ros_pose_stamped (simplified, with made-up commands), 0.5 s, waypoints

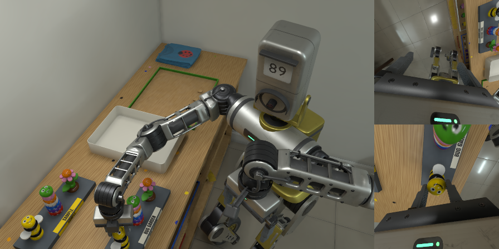R 576 -115 126, 0 0 -100, -83 56 0, 44. L 359 186 400, 0 0 -100, 0 -100 0, 110. Base. Camera 707 410 1069, -44 -58 -69, -80 61 1
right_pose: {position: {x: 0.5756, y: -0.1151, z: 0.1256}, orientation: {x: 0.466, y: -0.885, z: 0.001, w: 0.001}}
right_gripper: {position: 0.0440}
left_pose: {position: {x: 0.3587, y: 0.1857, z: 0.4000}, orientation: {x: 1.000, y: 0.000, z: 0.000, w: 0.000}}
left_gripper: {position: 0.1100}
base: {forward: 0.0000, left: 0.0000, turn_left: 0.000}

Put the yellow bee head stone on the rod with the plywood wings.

right_pose: {position: {x: 0.5744, y: -0.1141, z: 0.1240}, orientation: {x: 0.467, y: -0.884, z: 0.001, w: 0.001}}
right_gripper: {position: 0.0590}
left_pose: {position: {x: 0.3583, y: 0.1858, z: 0.3998}, orientation: {x: 1.000, y: 0.000, z: 0.000, w: 0.000}}
base: {forward: 0.0000, left: 0.0001, turn_left: 0.000}
